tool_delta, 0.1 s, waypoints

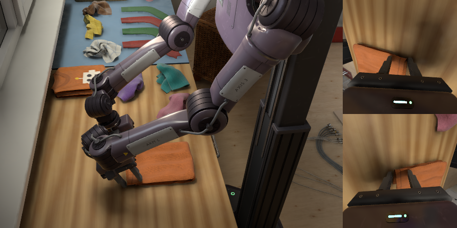R -117 931 917, 41 91 6, 90 -42 13, 43. L -101 931 771, 42 91 6, -90 42 -13, 45. Base. Camera 1717, 2 65 76, 100 -3 0

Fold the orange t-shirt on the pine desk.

R500509504499500500500 L499490504500500500500 B500500499
